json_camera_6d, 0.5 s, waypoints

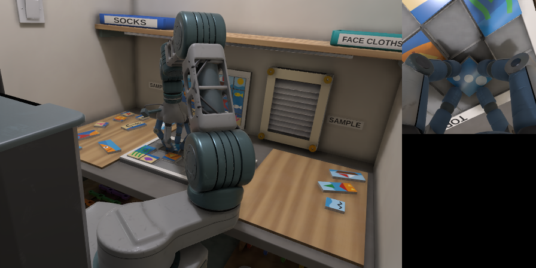R -93 33 1020, -1 89 46, 29 -44 85, 37, tips 0 -27 157, 28 0 157, 0 29 158, -28 0 158. Base. Camera 455, 6 -93 -37
{"arm": {"position": [-0.093, 0.033, 1.020], "rotation": [-0.958, -0.145, 0.247, 0.286, -0.440, 0.851], "gripper": 0.037, "thumb": [0.000, -0.027, 0.157], "index": [0.028, 0.000, 0.157], "middle": [0.000, 0.029, 0.158], "ring": [-0.028, 0.000, 0.158]}, "base": [0.000, 0.000, 0.000]}

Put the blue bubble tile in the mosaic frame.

{"arm": {"position": [-0.092, 0.030, 1.020], "rotation": [-0.958, -0.145, 0.247, 0.286, -0.440, 0.851], "gripper": 0.013, "thumb": [0.000, -0.020, 0.155], "index": [0.017, 0.000, 0.153], "middle": [0.000, 0.016, 0.153], "ring": [-0.016, 0.000, 0.153]}, "base": [0.000, 0.000, 0.000]}
